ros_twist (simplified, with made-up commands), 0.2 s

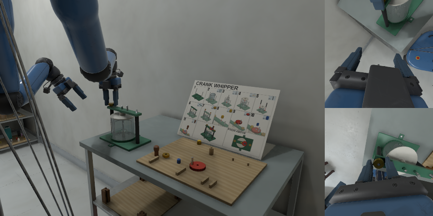R 490 194 172, 0 0 -100, 44 -90 0, 36. L 393 328 173, 50 -30 -81, -83 -44 -35, 94. Base. Camera -197 -710 453, 74 62 -27, 65 -76 0

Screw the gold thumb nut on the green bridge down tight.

right_twist: {linear: {x: 0.000, y: 0.000, z: 0.000}, angular: {x: 0.03, y: 0.03, z: 0.02}}
right_gripper: {position: 0.000}
left_twist: {linear: {x: 0.000, y: 0.000, z: 0.000}, angular: {x: 0.00, y: 0.00, z: 0.00}}
left_gripper: {position: 0.094}
cmd_vel: {linear: {x: 0.000, y: 0.000}, angular: {z: 0.00}}
